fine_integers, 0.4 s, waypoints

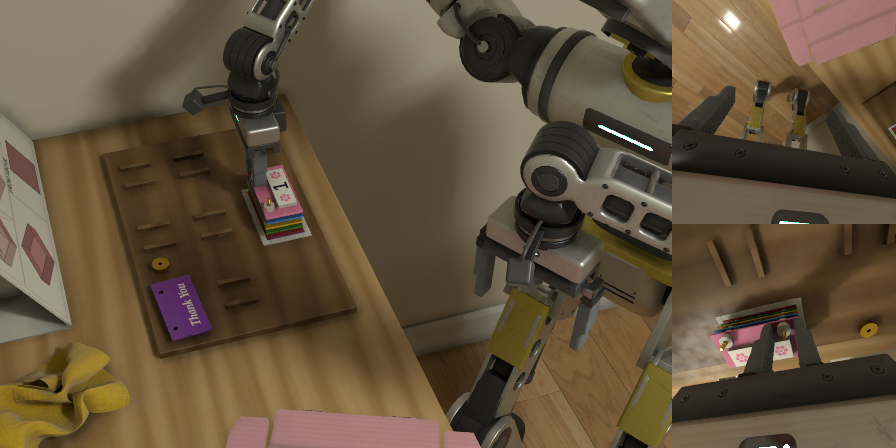R 254 -495 71, 0 0 -100, -54 -84 0, 25. L 401 49 268, 0 0 -100, 0 -100 0, 110. Base. Camera 1176 400 1159, -57 -46 -68, -63 77 1
25366,-49459,7055,-30139,8795,-20,2471,40064,4921,26826,31412,24,10,11000,0,0,0

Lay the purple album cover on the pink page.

26563,-49082,10195,-30501,7451,-40,6471,40061,4926,26827,31412,25,10,11000,-5,0,2
